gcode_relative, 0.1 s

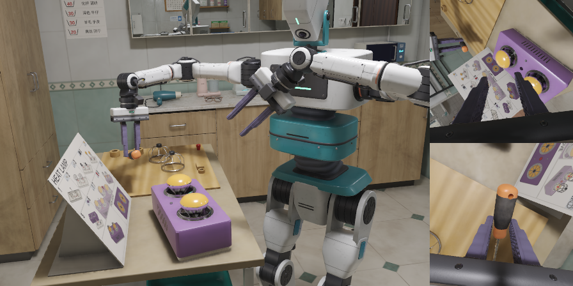R 420 -521 154, 13 9 -99, 93 -35 9, 31. L 383 -48 325, 22 -68 -70, -6 71 -70, 50. Base. Camera 1253 657 625, -70 -64 -30, -67 74 -4

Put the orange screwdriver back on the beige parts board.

T1 G91 G1 X-0.1 Y-21.8 Z-9.0 A-1.7 B0.1 C-2.3 S1.5
